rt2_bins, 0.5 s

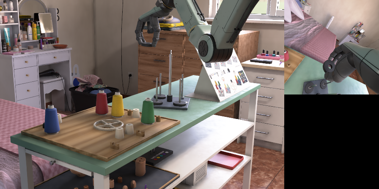R 651 -258 293, 8 0 -100, 99 -14 8, 48, tips 20 18 148, 31 85 150, 8 86 150, -13 51 67. Base. Camera -245 1083 464, 55 -80 -25, -82 -57 1

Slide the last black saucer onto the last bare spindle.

0 94 44 139 126 125 67 181 128 128 128 128 128 128 128 128 128 128 128 128 128 128 128
